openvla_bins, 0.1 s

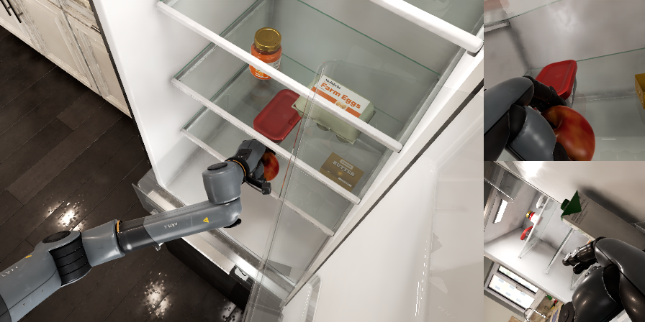R -157 416 380, -58 -79 22, 81 -51 28, 96, tips 17 -13 122, 29 106 124, 6 107 125, -18 107 121. L 63 11 1035, 37 34 87, -18 94 -29, 63, tips 16 -3 124, 27 -83 125, 6 -82 124, -15 -78 121. Camera 1894, 4 -47 -88

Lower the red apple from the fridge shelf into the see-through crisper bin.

128 128 128 128 128 128 255 128 128 128 128 128 128 128 128 128 128 128 128 124 133 125 126 130 133 129 128 128 128 128 128 128 128 128 128 128 128 128
